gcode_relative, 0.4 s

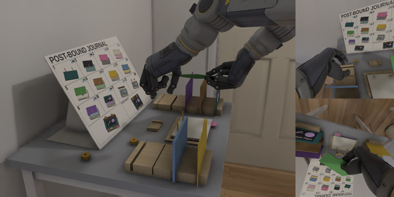R 530 -21 180, 93 -29 -21, -11 34 -93, 0, tips 15 41 124, 24 52 126, 6 52 126, -10 43 55, -22 41 51. L 630 162 190, 9 -33 -94, -95 -30 1, 26, tips 15 -27 124, 24 -68 125, 6 -67 125, -10 -40 66, -22 -39 60. Base. Camera 445 814 414, 30 -89 -34, -95 -31 -3

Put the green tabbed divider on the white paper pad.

T1 G91 G1 X-19.9 Y17.5 Z-52.1 A-14.3 B1.8 C16.8 S0.0
T2 G91 G1 X0.0 Y0.0 Z0.0 A0.0 B0.0 C0.0 S25.8
